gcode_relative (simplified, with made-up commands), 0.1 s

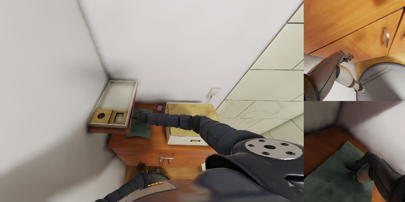R 559 -76 838, 3 8 -100, 98 -21 1, 0, tips 16 37 124, 23 52 126, 4 53 123, -13 47 122, -28 49 110. L 240 -5 566, -26 0 -97, -97 0 26, 96, tips 15 12 123, 21 -106 124, 4 -106 125, -13 -107 122, -28 -104 102. Base. Head -19 49. Camera 123 -25 1563, 62 -21 -75, -32 -95 0

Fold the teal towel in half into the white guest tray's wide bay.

T1 G91 G1 X2.8 Y-5.2 Z-0.9 A-1.4 B0.0 C3.6 S0.0
